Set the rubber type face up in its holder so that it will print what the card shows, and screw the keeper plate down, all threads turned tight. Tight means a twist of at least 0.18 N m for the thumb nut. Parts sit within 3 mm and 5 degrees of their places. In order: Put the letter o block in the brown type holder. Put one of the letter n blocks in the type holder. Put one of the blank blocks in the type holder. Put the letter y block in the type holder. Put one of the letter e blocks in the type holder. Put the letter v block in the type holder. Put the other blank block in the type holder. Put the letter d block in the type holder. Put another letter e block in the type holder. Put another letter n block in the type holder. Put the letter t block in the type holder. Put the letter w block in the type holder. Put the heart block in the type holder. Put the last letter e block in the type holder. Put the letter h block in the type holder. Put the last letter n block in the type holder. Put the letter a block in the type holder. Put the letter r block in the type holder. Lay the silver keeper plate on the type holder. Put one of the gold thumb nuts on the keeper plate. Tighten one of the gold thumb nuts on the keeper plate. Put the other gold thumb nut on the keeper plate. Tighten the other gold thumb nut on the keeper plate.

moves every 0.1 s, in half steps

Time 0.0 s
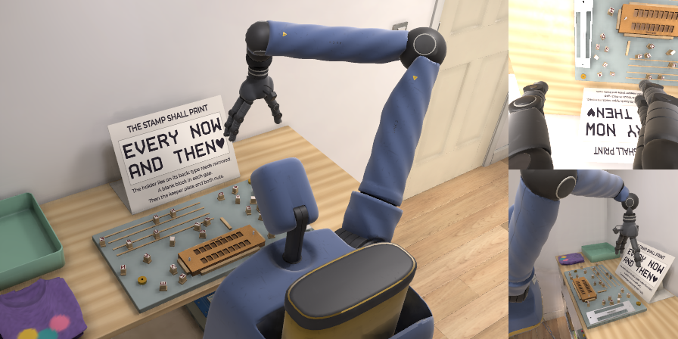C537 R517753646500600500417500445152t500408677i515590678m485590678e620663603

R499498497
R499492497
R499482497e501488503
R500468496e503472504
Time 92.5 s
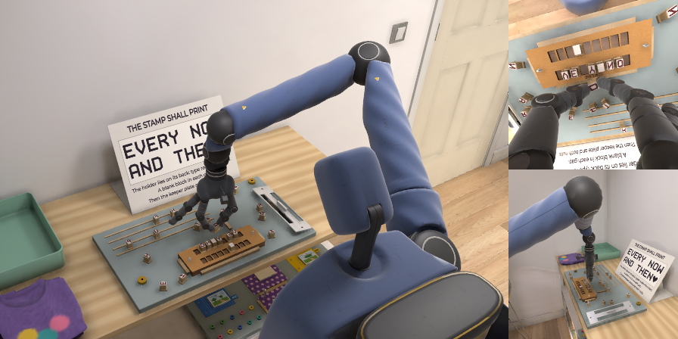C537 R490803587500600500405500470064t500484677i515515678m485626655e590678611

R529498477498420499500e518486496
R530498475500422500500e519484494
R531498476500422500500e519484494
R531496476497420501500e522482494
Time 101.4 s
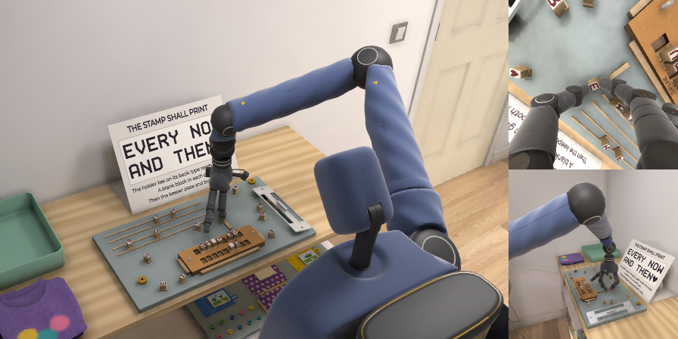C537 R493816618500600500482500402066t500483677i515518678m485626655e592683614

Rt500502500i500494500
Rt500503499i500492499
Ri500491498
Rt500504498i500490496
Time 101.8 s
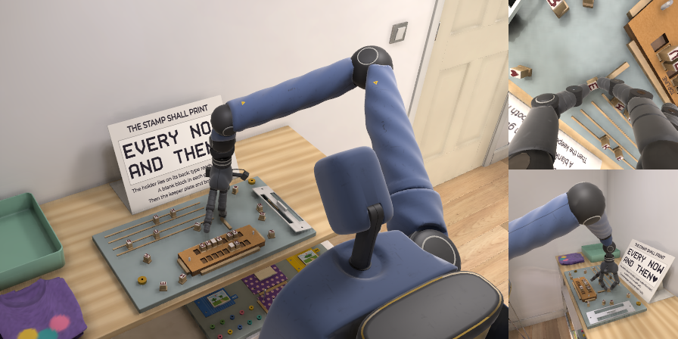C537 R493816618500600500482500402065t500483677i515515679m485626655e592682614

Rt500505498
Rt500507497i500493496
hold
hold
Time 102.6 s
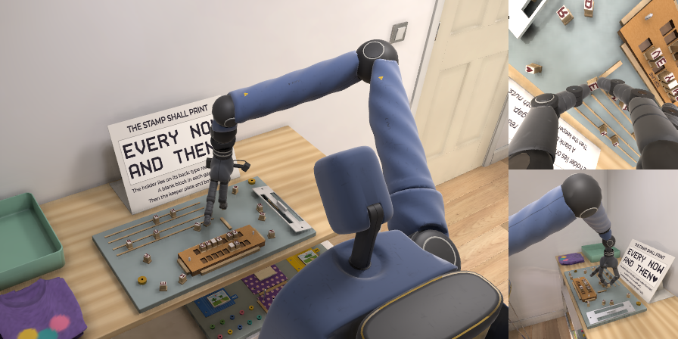C537 R494806617500600500483500402064t500484676i515515678m485626655e595676611

R526480444498484499500e522486494
R537492424498480499500e527488497
R546496413498478499500e529490498
R546496413498476499500e529490498
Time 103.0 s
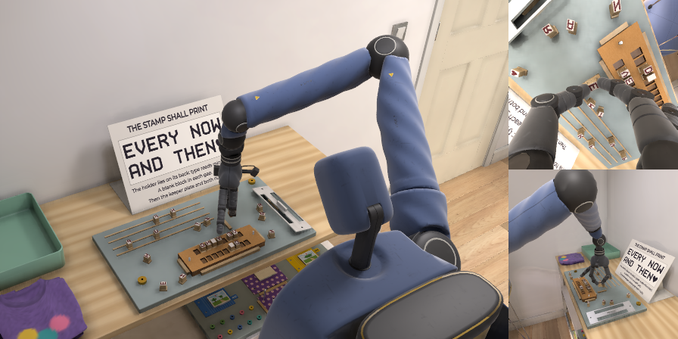C537 R501803603500600500496500400064t500484676i515515678m485626655e601672610

R538498427498480499500
R525504446496486498500
R512522470496492498500
R504538489
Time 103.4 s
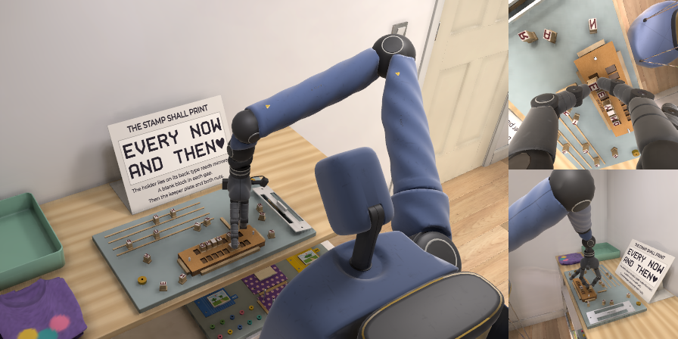C537 R507805591500600499507499400064t500484676i515515678m485626655e604672610

R502530496
hold
hold
hold
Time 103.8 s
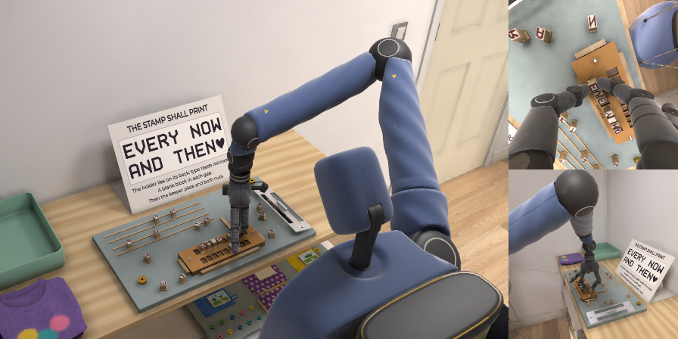C537 R507809591501600498507498400064t500484676i515515678m485626655e603675611

hold
hold
hold
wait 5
R499500497502502501500
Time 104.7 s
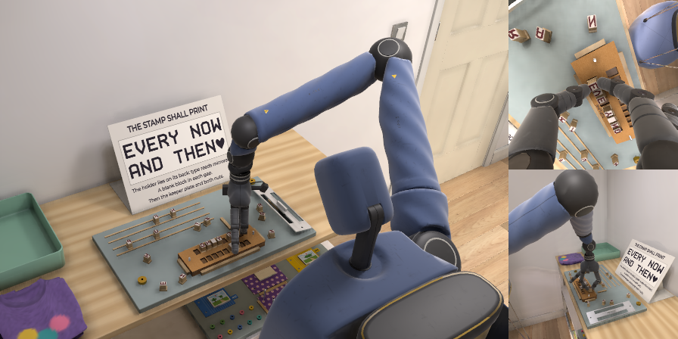C537 R507809591501600498507498400064t500484676i515515678m485626655e603675611

R499504497
R499504497
R499502497
R499502497
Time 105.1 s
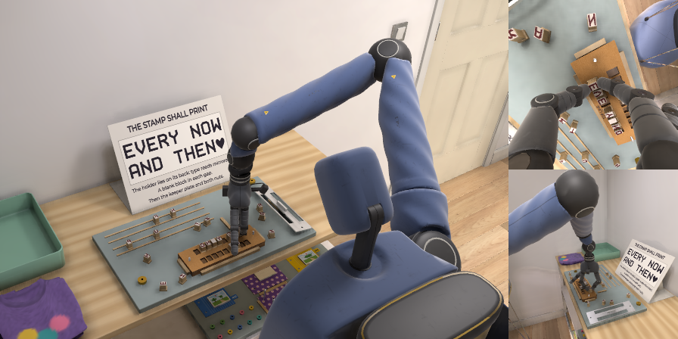C537 R507810591500600499507499400064t500484676i515515678m485626655e603675612

R499504497e496500500
R499506497e496500500
R499504497e496506503
R499502497e500510504
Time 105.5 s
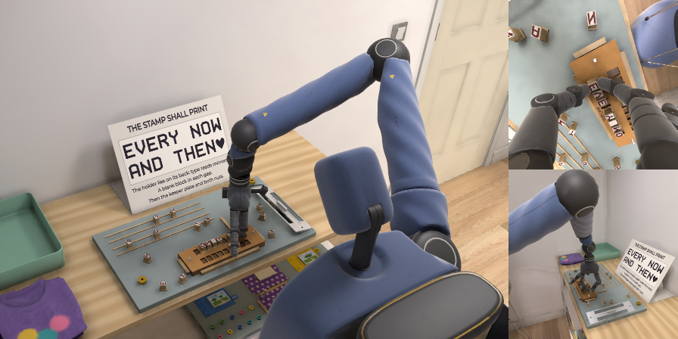C537 R507812591500600499507499400064t500484676i515515678m485626655e602675612

R499500497
hold
hold
hold
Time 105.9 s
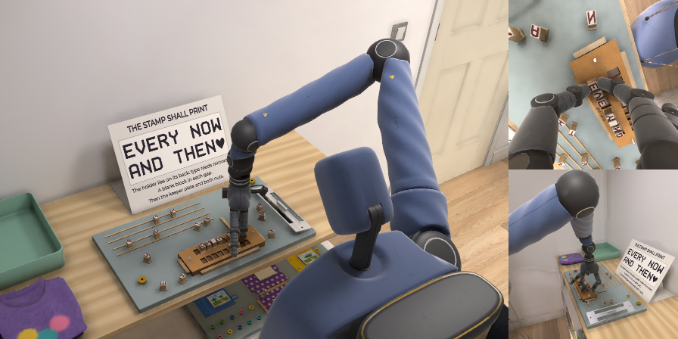C537 R507812591500600499507499400064t500484676i515515678m485626655e602676612

hold
hold
Rt500493501i500507500
Rt500489501i500507499
Rt500488501
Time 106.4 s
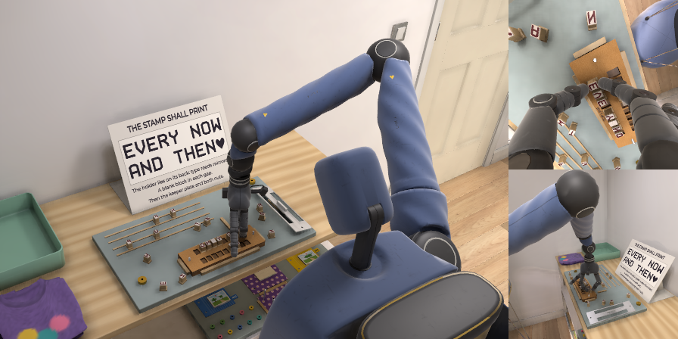C537 R507812591500600499507499400072t500478677i515519678m485626655e602676612

Rt500497500i500507500
Rt500504500i500504501
Rt500507500i500502501
hold
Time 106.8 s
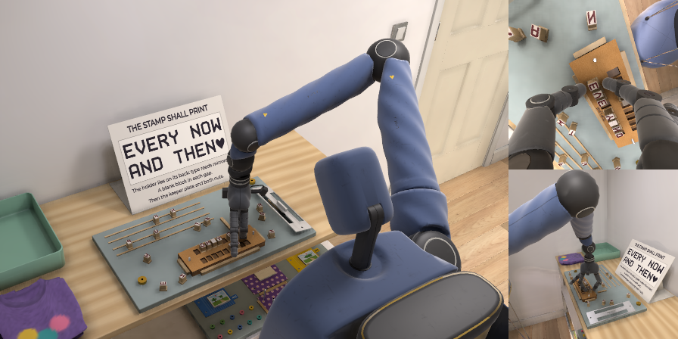C537 R507812591500600499507499400076t500477677i515525678m485626655e602676612

Rt500503499
hold
hold
R501478498
R498460495
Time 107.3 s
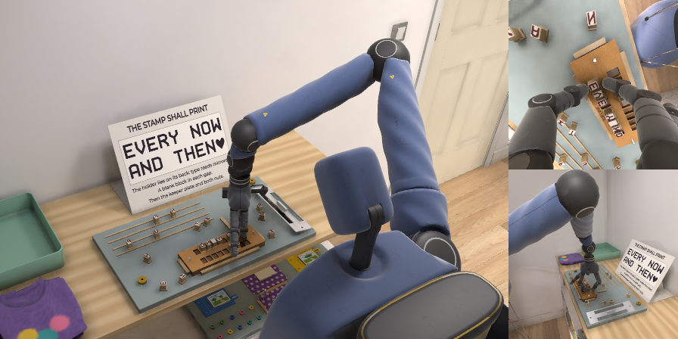C537 R507812591500600499507499400072t500480676i515525678m485626655e602675611

R487462482502496501500
R471478466500492500500
R454490447501488498500e442490489
R442496431501484498500e425488484
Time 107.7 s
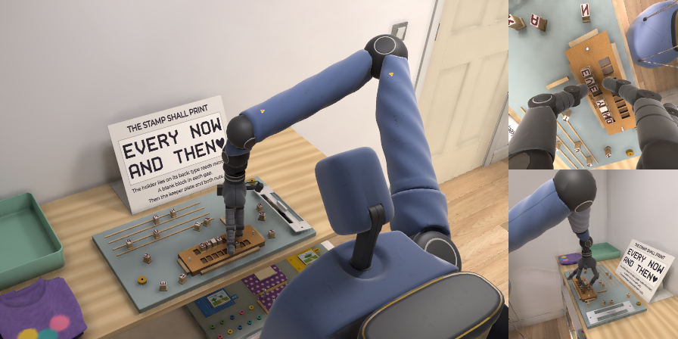C537 R502806585500600499512499401072t500480676i515525678m485626655e597671609

R436496421500482500500e419492481
R437498420500482500500e421496482
R438498422499482502500e422500480
R437498424499482502500e421500477
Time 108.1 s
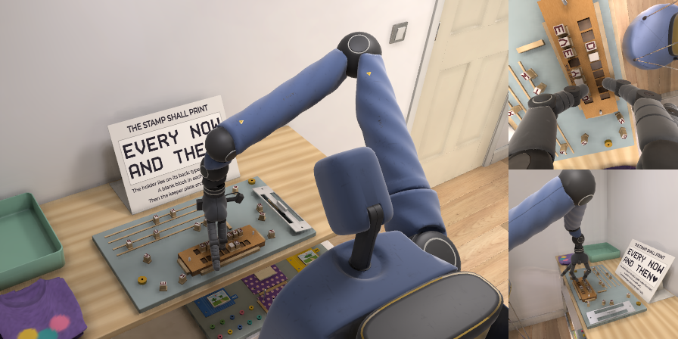C537 R488806569501600500525499403072t500480676i515525678m485626655e579669604

R437498424499482502500e421500473
R436498421502482501500
R436498421502482501500
R439498425499482502500
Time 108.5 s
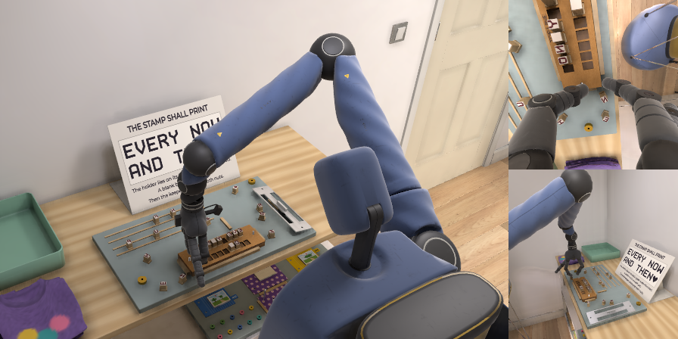C537 R474806553501600501538500407072t500480676i515525678m485626655e560668596

R452508442499486502500e445508476
R469518460499492502500
R487520479
R495516493
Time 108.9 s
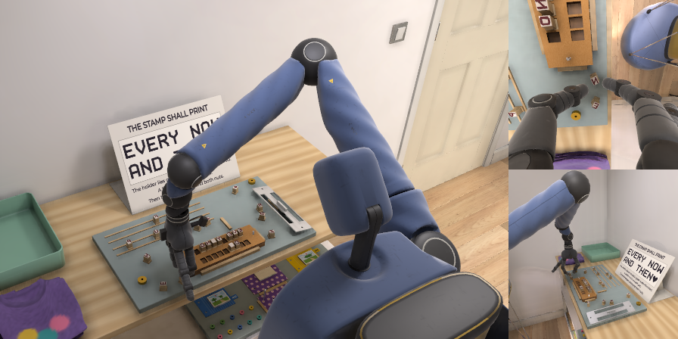C537 R467809544500600500544500410072t500480676i515525678m485626655e550670593

R499508497
R499502497
hold
hold
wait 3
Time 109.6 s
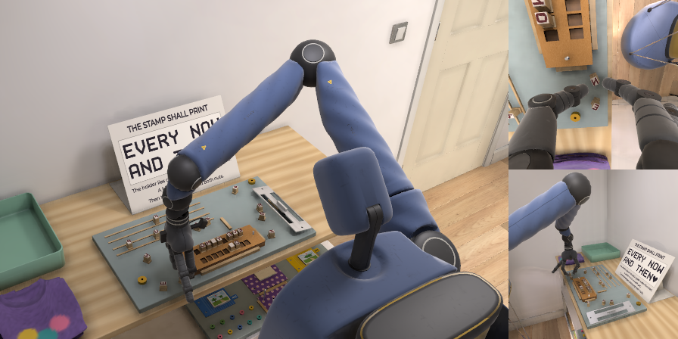C537 R467810544500600500544500410072t500480676i515525678m485626655e550671593

hold
R502506496
R506516494
R505520496500502500500
R502520496
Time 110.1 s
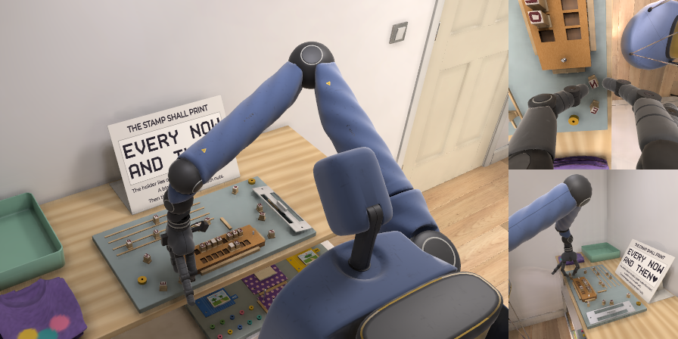C537 R468813543500600500543500410072t500480676i515525678m485626655e549673594

R501516498
R499510497
hold
hold
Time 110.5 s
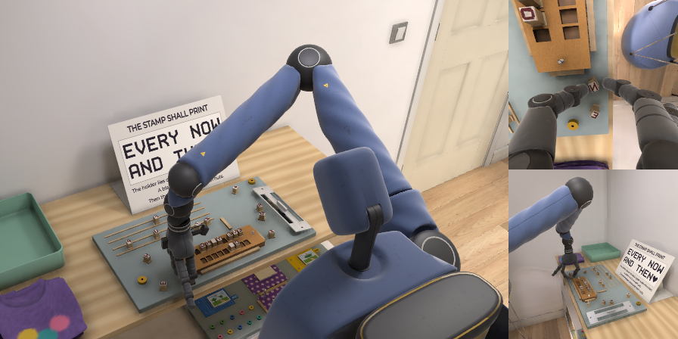C537 R468816543500600500543500410072t500480676i515525678m485626655e548675595

hold
Rt500506501i500492501
hold
Rt500504500i500491500
Ri500493499
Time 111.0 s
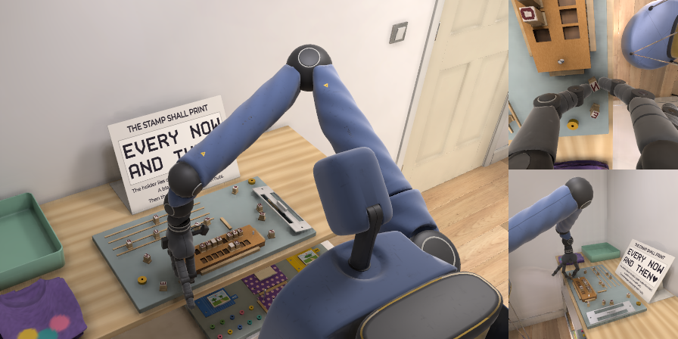C537 R468816543500600500543500410063t500486677i515517679m485626655e548675595

hold
Rt500501499i500493498
Rt500502499i500491497
Rt500504499i500490497
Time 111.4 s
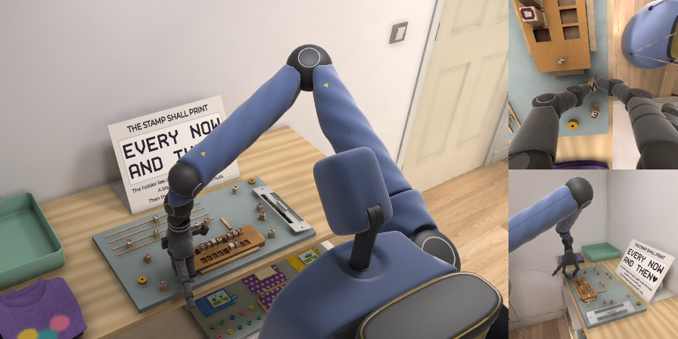C537 R468816543500600500543500410063t500484677i515513678m485626655e548675595

Rt500505499i500490497
Rt500507498i500490496
Rt500508498i500491496
hold
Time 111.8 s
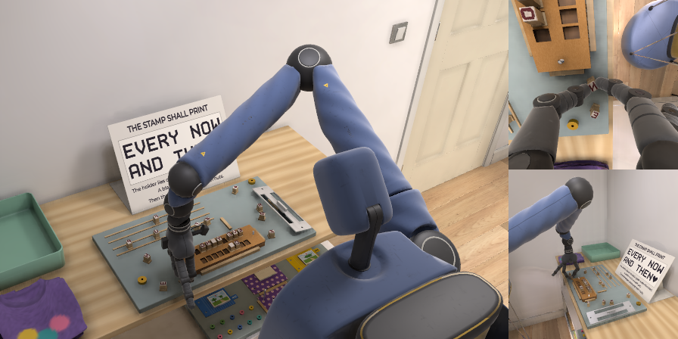C537 R468816543500600500543500410062t500485677i515513679m485626655e548675595

R499492497
R499464497
R503436499501498498500e523458487
R511434506503484499500e529450484
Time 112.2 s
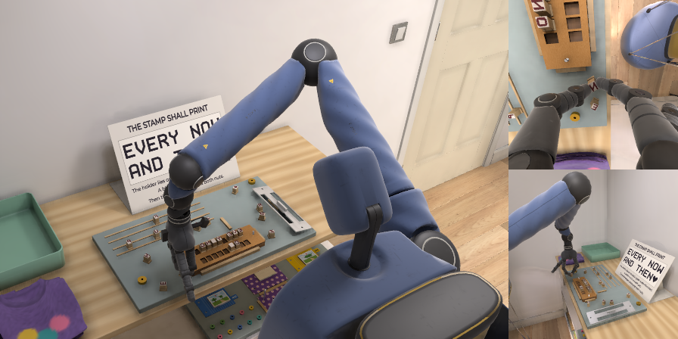C537 R468807544500600500545500411061t500486677i515513679m485626655e551671593

R519454515503468499500e531460490
R530478528502448496500e531472497
R539492537503434495500e532474499
R542498539503428495500e532476499
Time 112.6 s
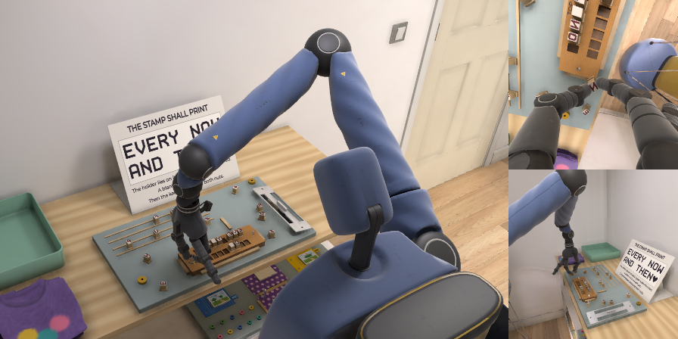C537 R475803550501600502577500436061t500486677i515513679m485626655e558663592

R545498539503426495500e533474498
R545498539503426495500e534476496
R541498537503428495500
R535500531503438495500
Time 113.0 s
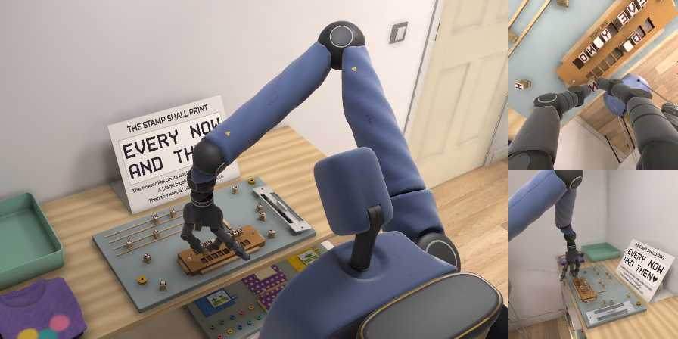C537 R485804559503600505599498484061t500486677i515513679m485626655e566657591

R526504523503454495500
R514520512502476496500
R504532502
R499524497501500498500
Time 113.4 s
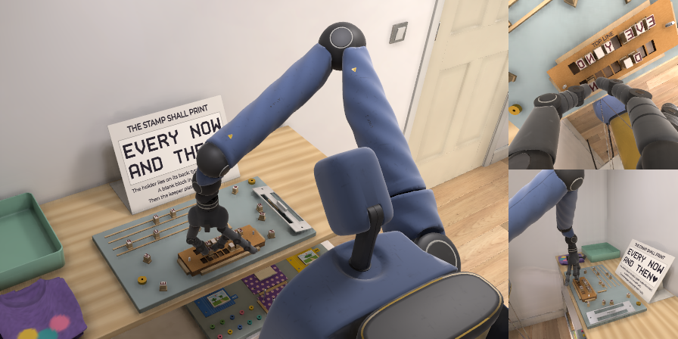C537 R487808562504600506600496500061t500486677i515513679m485626655e566658592

hold
hold
hold
hold
hold
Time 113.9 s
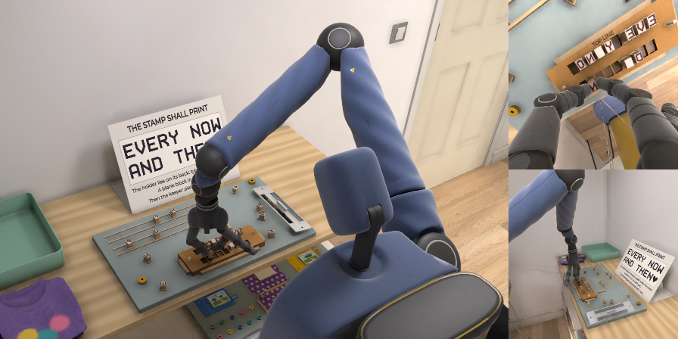C537 R487809562504600507600496499061t500486677i515513679m485626655e565659592

hold
hold
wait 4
R501504498495500502500e510508510
R501508498492500502500e518516521
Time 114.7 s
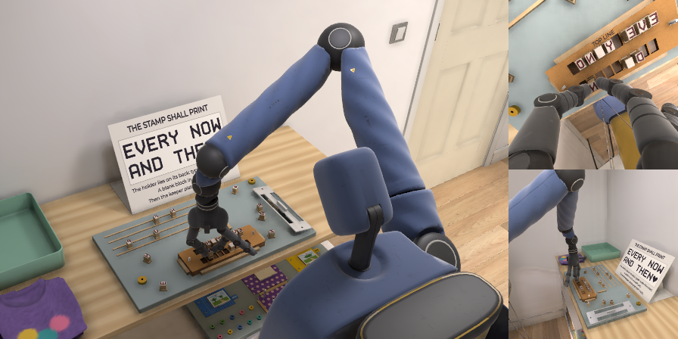C537 R487809562504600505600496499061t500486677i515513679m485626655e566659592

R501506498492502502500e514518519
R499504497
R497502496
R497502496
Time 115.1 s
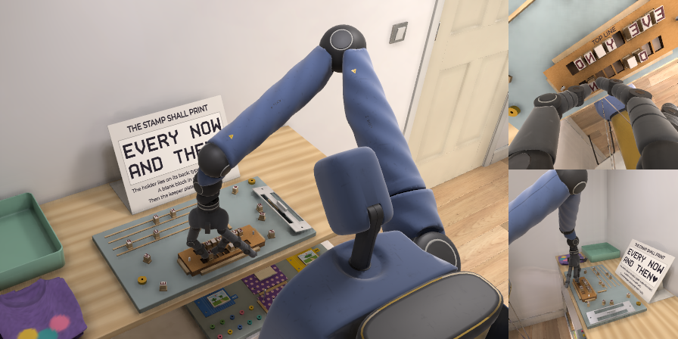C537 R487811561503600502600497499061t500486677i515513679m485626655e568661595

R499502497
R501504498
R499506497
R499506497
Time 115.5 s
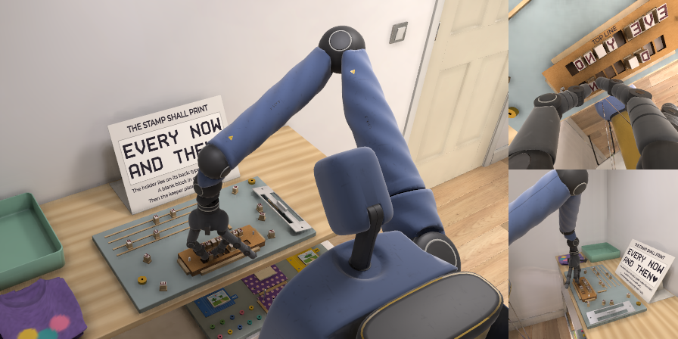C537 R487812562503600502600497499061t500486677i515513679m485626655e567662595

hold
hold
R499498497
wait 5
Rt500491499i500507499
Rt500493498
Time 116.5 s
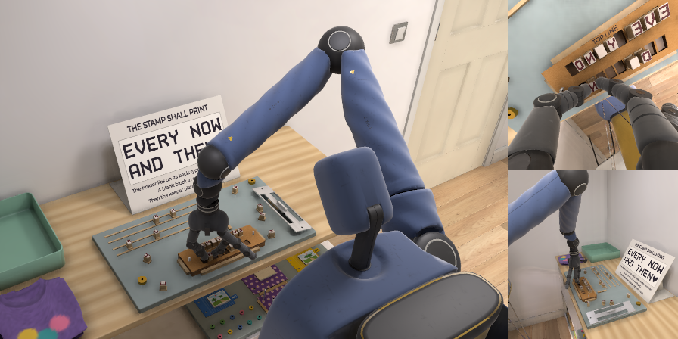C537 R487813562503600502600497499063t500484677i515514678m485626655e567662595

Rt500493498i500507499
Rt500495500i500509501
Rt500499501i500506501
Rt500502501
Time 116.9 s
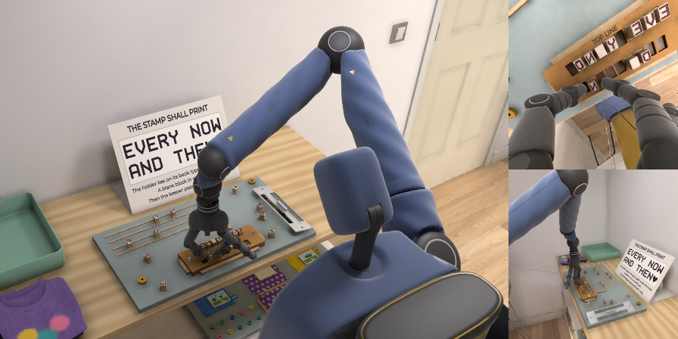C537 R487813562503600502600497499076t500477676i515524678m485626655e567662595

Ri500501500
hold
hold
R499478497
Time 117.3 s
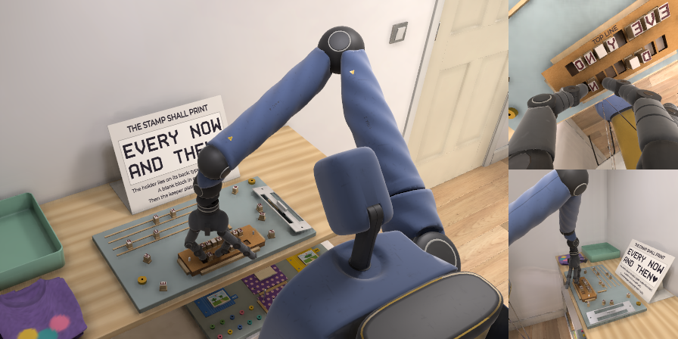C537 R487812562503600502600497499073t500479677i515525678m485626655e567662595

R499462502
R494462515502510501500
R487476532502522501500
R477490558500536500500e513512514
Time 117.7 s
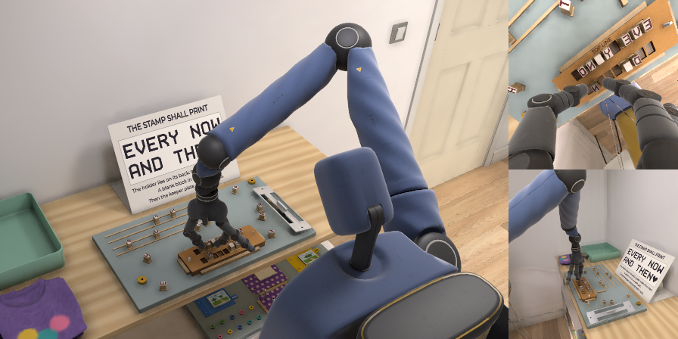C537 R486806567502600502599498488073t500480677i515525678m485626655e571660595

R471498578499548502500e512522520
R469498586501554503500
R471498587501554503500
R472498585501554503500
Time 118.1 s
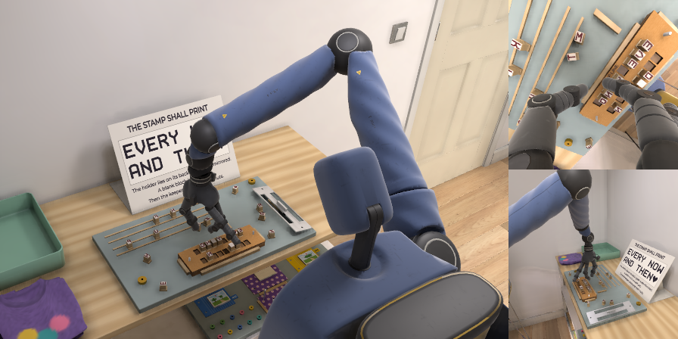C537 R479806586501600500587499451073t500480677i515525678m485626655e573665600

R471500582501552503500
R476508564501540503500e496530516
R484516541502526501500
R490518518502514501500
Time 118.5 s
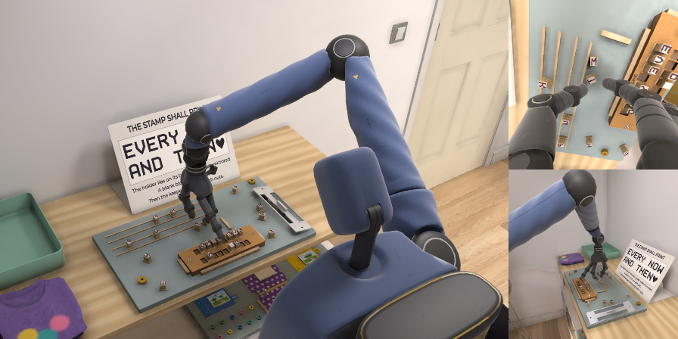C537 R475809598501600499571499429073t500480677i515525678m485626655e573671603

R496516503
hold
R501500498
hold
